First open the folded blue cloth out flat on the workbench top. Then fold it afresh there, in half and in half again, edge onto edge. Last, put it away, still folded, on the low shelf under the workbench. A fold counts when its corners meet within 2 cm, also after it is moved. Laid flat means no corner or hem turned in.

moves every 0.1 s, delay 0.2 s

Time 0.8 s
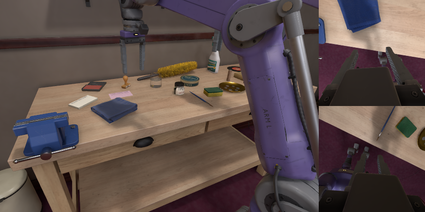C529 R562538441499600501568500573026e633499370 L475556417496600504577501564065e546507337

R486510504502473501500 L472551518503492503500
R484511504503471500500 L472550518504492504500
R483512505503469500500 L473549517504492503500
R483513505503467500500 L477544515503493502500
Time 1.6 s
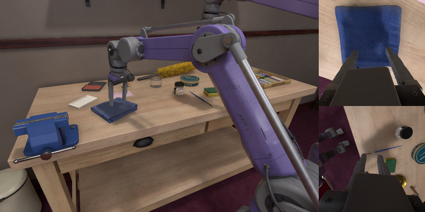C529 R548548445495600507483492598026e628501373 L453597431486599510561500579065e533519349

R481514505505463499500 L505513505501501500500
R481514505505463498500 L515508505501503500500
R481514506506463498500 L525503505500505500500
R482514506506464498500 L530501506500505500500
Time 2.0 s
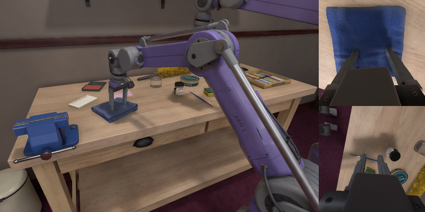C529 R539554447492599510434487574026e625502376 L453604433486598511562500578065e531522352

R482513506505465497500 L531501506500505500500
R482513505505466497500 L530501506500505500500
R482513505506467497500 L530500506500505500500
R483512505506469497500 L527496505500504499500
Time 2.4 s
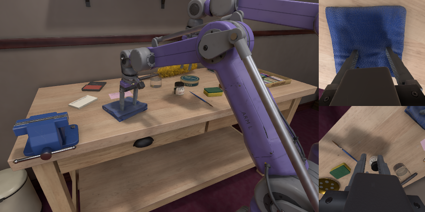C529 R531560450490599513405486527026e620504378 L466604435487598512568500573065e537517350

R484512505505470497500 L521492504499503499461
R485511505505472497500 L512485497501502499500
R487510504505475498500 L502478485503501499500
R484510499505478498500 L494474470505500499500
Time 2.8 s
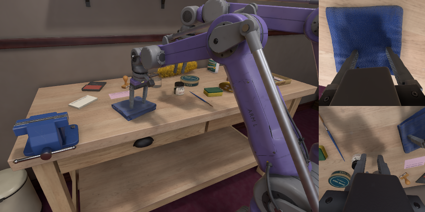C529 R524566452488598516402491480026e616506381 L476602437488598513572500569065e542514348

R479512494504480497500 L491475459507499499500
R472517487504483498500 L489477453507499498500
R463521480503486498500 L488479451507499498500
R457523472502490499500 L489483450508499498500
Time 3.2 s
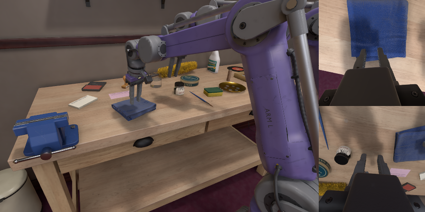C529 R516571451486597518414497449026e612509382 L474591423489597521572493569026e547506337

R453525466501494499500 L489487449508499498500
R452526464501497500500 L488489448507499498500
R452525464 L487492447507499498500
R455523466 L489495451506499498500
